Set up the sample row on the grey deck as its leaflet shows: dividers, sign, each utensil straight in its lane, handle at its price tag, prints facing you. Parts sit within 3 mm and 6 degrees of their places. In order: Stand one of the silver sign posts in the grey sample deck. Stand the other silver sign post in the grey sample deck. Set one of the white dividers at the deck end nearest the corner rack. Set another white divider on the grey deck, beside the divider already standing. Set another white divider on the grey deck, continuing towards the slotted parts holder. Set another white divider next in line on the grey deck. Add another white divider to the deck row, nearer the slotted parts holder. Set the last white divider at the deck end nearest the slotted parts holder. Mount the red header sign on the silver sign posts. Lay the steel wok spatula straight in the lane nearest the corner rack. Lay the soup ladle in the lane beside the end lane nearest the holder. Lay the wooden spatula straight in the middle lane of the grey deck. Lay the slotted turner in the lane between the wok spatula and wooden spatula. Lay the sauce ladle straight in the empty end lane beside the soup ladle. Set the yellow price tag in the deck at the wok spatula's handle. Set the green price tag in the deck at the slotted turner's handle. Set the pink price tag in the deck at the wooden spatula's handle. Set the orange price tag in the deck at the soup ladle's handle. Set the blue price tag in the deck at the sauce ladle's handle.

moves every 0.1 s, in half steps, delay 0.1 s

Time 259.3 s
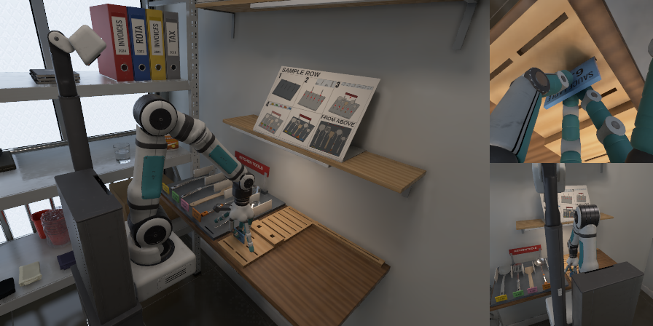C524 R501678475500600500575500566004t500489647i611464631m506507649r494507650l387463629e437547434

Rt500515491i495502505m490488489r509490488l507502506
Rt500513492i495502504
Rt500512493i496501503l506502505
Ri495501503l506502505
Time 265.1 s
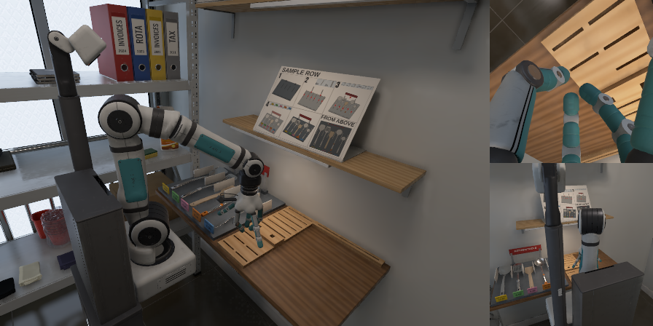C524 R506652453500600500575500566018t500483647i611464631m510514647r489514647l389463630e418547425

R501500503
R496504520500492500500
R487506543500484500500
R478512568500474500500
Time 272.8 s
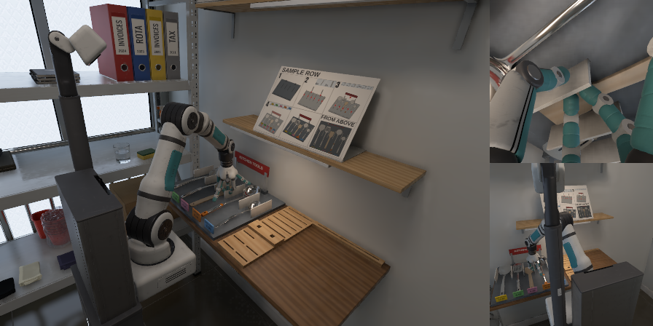C524 R485674554508599507435500576018t500483647i611464631m510514647r489514647l389463630e446559469

R495492502
R494488503
R496478503
R500470500
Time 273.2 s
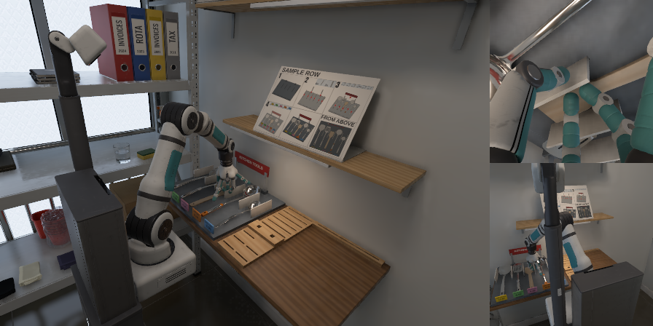C524 R484672555508599507435500576018t500483647i611464631m510514647r489514647l389463630e445559469

R500476496
R500490496
hold
hold
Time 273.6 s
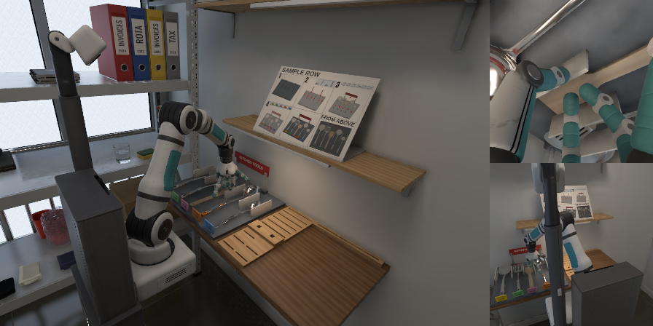C524 R484668555508599507435500576018t500483647i611464631m510514647r489514647l389463630e445558468

R489480487
R478464474
R473464446496500503500
R478478419493500508500
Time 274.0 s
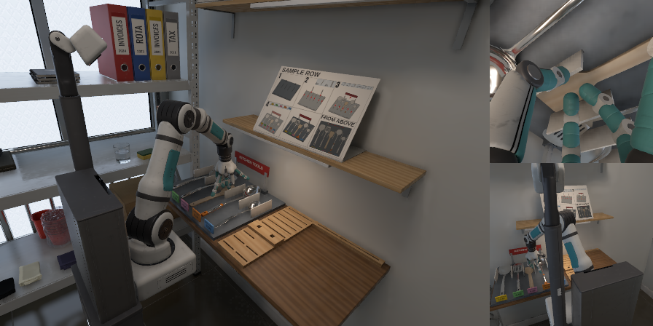C524 R481664551508599507435500576018t500483647i611464631m510514647r489514647l389463630e442554462

R493490405491500511500
R510500407490498510500
R538508436496498503500
R564512471503500495500
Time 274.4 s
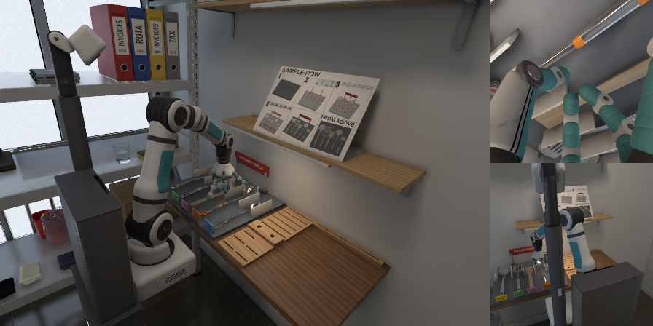C524 R480662534501600501434500575018t500483647i611464631m510514647r489514647l389463630e440551453

R576514494507500492500
R577514506507500492500
R564510508506500494500
R547508506503500495500
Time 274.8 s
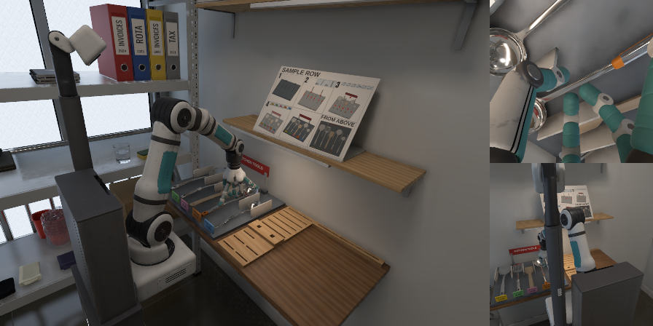C524 R497666532506600506434500575018t500483647i611464631m510514647r489514647l389463630e446553455

R526502503
hold
hold
hold
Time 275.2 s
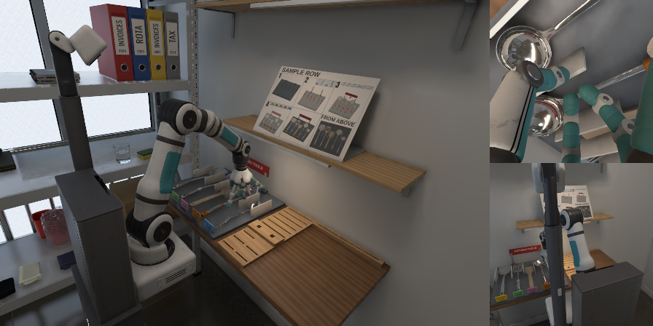C524 R502667533508600506434500575018t500483647i611464631m510514647r489514647l389463630e447554456

R500514500
R503530502
R504532500
R505522498
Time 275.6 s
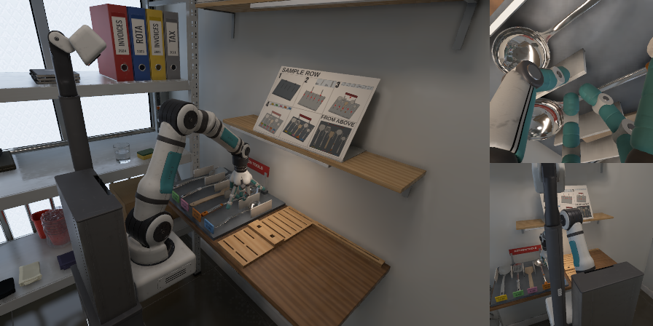C524 R503671534508600506434500575018t500483647i611464631m510514647r489514647l389463630e449555459

R504510493
R505502491
R506498490
R506498490
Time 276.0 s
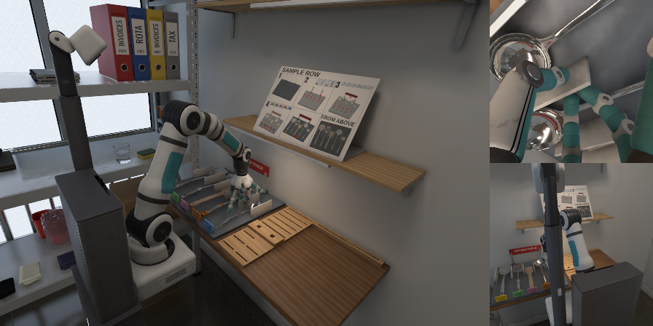C524 R504674533508600506434500575018t500483647i611464631m510514647r489514647l389463630e450555459

hold
R501496498
R496494503
R494488503
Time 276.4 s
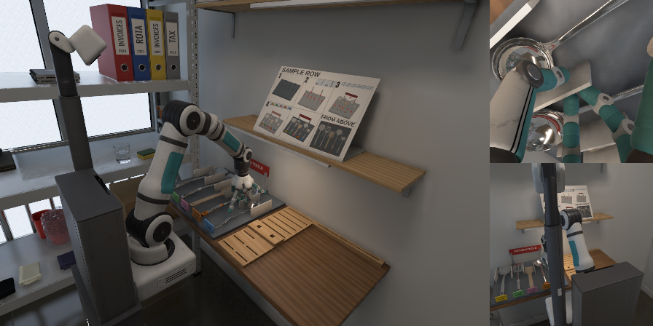C524 R504673533508599506434500575018t500483647i611464631m510514647r489514647l389463630e450555459

R496476503
R498470499
R499478497
hold
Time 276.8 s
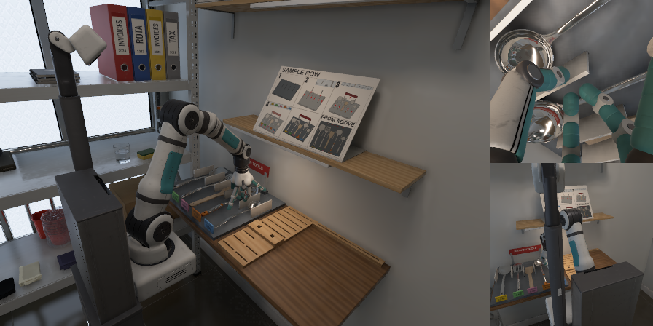C524 R503669533508599506434500575018t500483647i611464631m510514647r489514647l389463630e448554457

hold
hold
R489478487
R482462471
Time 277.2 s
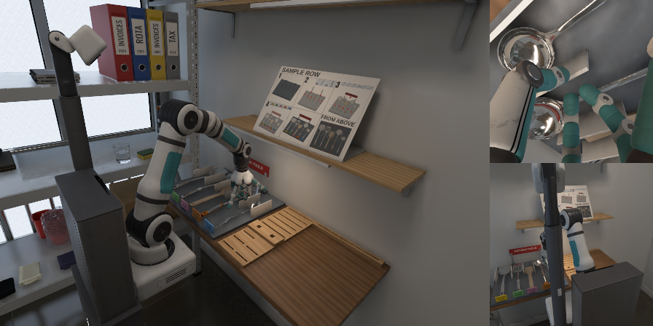C524 R503668533508600506434500575018t500483647i611464631m510514647r489514647l389463630e448554457

R493466443496500507500
R515484424490500513500
R548504435494500506500
R565516458502500497500
